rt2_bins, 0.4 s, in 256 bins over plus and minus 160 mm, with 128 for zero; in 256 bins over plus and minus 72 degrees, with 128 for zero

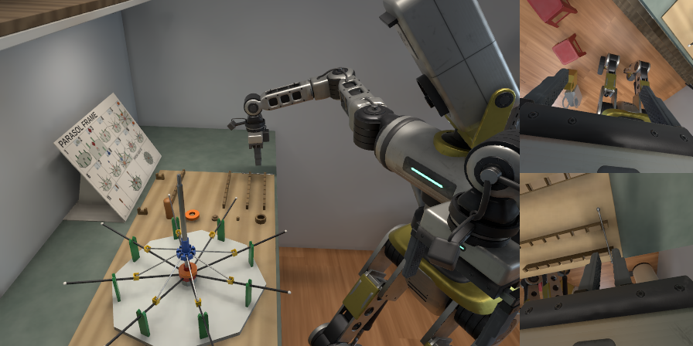R 161 -623 86, -10 6 -99, -46 -89 -1, 19. L 282 199 322, 0 0 -100, 0 -100 0, 110. Base. Camera 650 372 701, -38 -77 -52, -90 43 3

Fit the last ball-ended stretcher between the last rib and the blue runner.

0 127 126 108 128 128 128 212 128 128 128 128 128 128 0 128 128 128
